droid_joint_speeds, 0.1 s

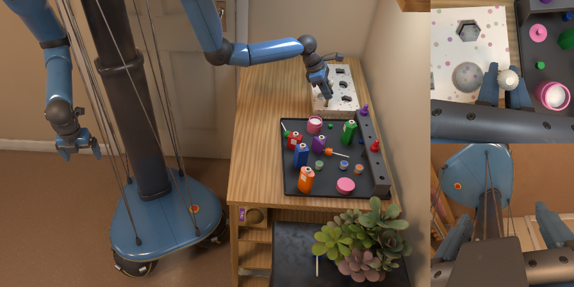R joints 8 -42 128 0 -94 12, 148 -225 920, -14 2 -99, -35 -94 3, 94. L joints 78 9 82 17 -66 145, 243 699 918, 34 36 -87, 72 -70 -1, 15. Torso joints 830. Base. Camera 1098 -107 1821, -65 25 -72, 40 91 -5

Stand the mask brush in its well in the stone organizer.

[0.00, 0.00, 0.00, 0.00, 0.00, 0.00, 0.00, 0.00, 0.02, -0.18, 0.02, 0.15, -0.06, 0.91, 0.000, 0.000, 0.000, 0.00]
